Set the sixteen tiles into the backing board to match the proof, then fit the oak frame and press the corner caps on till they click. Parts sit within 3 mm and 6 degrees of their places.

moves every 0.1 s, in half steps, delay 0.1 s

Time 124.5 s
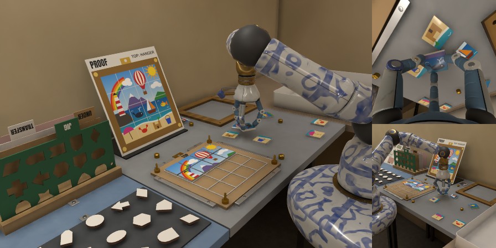C522 R544612523499600501550500587045t500471647i527516647m473516647e533530444

R443500384498556499500e484508384
R445500385498558499500e491512382
R445500385498556499500e501518384
R445500385498554499500e509522387
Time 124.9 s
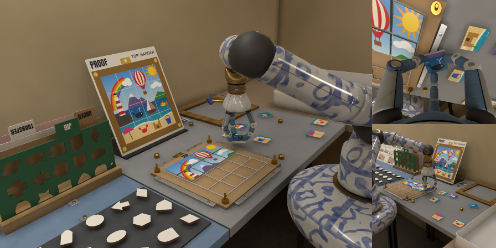C522 R532612498499600501581500558045t500471647i527516647m473516647e529532418

R445500385498552499500e516524390
R446500388498548499500e522526397
R449500396497540501500e527524412
R455500409497534501500e528522425
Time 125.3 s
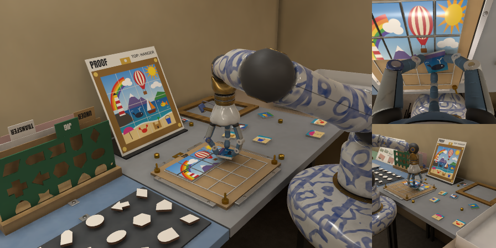C522 R520612473500600501597500523045t500471647i527516647m473516647e533537393

R467502433498524499500
R477502456500514500500
R489506478
R497508492
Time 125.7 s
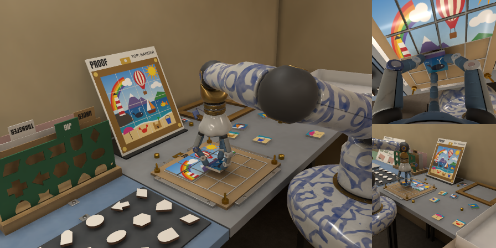C522 R512612458500600501600500505045t500471647i527516647m473516647e538541381

R500508500497500501500
hold
hold
hold
